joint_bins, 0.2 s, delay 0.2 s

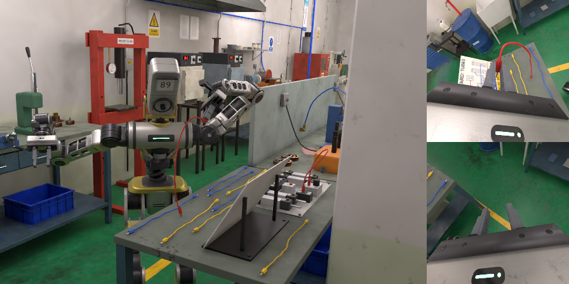R joints 135 130 -89 127 95 -91 -7, 270 -481 194, 70 7 -71, 10 -99 0, 38. L joints 11 130 33 125 126 -41 -20, 379 151 398, 74 -43 -52, -68 -41 -61, 11. Torso joints 357. Base. Camera 1967 -142 672, -96 20 -22, 19 98 4

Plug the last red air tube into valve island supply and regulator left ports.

128 128 128 128 128 128 128 87 127 129 129 127 129 127 128 0 128 128 128 128
